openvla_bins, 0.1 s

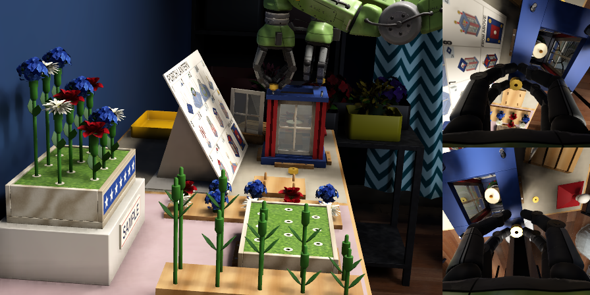R 248 -188 1968, -10 96 27, 23 -25 94, 14, tips 18 -15 147, 18 15 146, -18 17 147, -18 -17 147. L 131 -166 1874, -5 94 33, 99 1 10, 0, tips 18 9 143, 18 -6 142, -18 -17 146, -18 17 146. Base. Camera 537, 3 -96 -26

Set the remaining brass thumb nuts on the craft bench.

128 123 127 128 128 128 28 128 128 128 128 128 128 128 128 128 128 128 128 128 123 126 128 128 128 0 128 128 128 128 128 128 128 128 128 128 128 128 128 128 128
